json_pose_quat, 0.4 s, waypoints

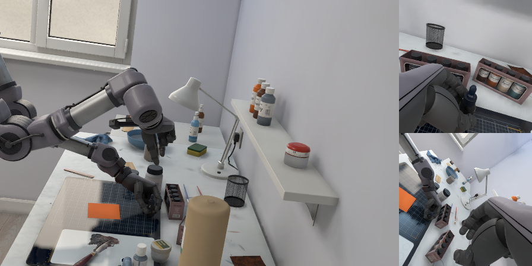R 638 -140 314, 29 16 -95, 11 97 20, 26, tips 15 27 125, 22 67 125, 5 68 125, -11 40 66, -27 37 59. L 652 112 34, 32 -68 -65, -90 -43 0, 18, tips 14 -30 125, 22 -62 124, 5 -64 125, -12 -43 56, -28 -40 51. Base. Camera 585 -1392 767, 12 95 -29, 99 -8 15
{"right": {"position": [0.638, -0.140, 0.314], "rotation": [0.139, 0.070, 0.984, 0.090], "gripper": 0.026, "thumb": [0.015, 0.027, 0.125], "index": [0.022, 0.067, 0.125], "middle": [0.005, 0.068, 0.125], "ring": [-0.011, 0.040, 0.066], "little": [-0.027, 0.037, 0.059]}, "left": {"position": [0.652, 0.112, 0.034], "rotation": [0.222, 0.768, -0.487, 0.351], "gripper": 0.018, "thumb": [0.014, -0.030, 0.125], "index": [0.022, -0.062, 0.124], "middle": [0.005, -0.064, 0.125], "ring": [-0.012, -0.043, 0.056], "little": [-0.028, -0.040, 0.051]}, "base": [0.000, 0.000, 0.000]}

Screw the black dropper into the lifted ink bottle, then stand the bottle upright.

{"right": {"index": [0.022, 0.068, 0.125], "middle": [0.005, 0.068, 0.126]}, "left": {"position": [0.654, 0.112, 0.028], "rotation": [0.206, 0.780, -0.494, 0.325], "gripper": 0.004, "thumb": [0.019, -0.070, 0.106], "index": [0.020, -0.042, 0.116], "middle": [0.005, -0.043, 0.115], "ring": [-0.012, -0.042, 0.056], "little": [-0.028, -0.041, 0.051]}}
